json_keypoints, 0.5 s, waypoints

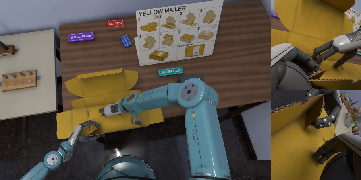R 446 -25 798, 24 2 -97, -1 100 2, 66, tips 15 6 124, 21 87 125, 4 86 125. L 357 60 823, -1 -90 -43, -100 1 0, 30, tips 15 -24 124, 22 -69 126, 4 -69 125. Base. Camera 209 -88 1736, 33 -7 -94, -17 -99 1
{"right": {"points": [417.3, -27.2, 914.4, 446.5, -67.7, 797.2, 446.0, 18.0, 798.8], "thumb": [14.8, 6.2, 124.3], "index": [21.0, 87.4, 125.2], "middle": [3.7, 86.3, 124.8]}, "left": {"points": [358.3, 168.3, 874.4, 331.9, 60.1, 823.2, 382.3, 59.5, 823.3], "thumb": [14.8, -23.7, 124.3], "index": [21.8, -69.4, 126.1], "middle": [4.3, -68.8, 125.5]}, "base": [0.0, 0.0, 0.000]}

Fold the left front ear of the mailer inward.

{"right": {"points": [417.5, -31.8, 902.2, 446.3, -65.4, 785.2, 446.3, 5.3, 786.3], "thumb": [19.8, 8.1, 124.3], "index": [22.0, 79.8, 125.2], "middle": [3.7, 85.7, 124.8]}, "left": {"points": [372.4, 257.0, 870.7, 349.7, 147.8, 820.8, 395.5, 148.0, 820.7], "thumb": [15.7, -26.8, 124.3], "index": [20.8, -68.4, 125.1], "middle": [4.3, -68.7, 125.8]}}
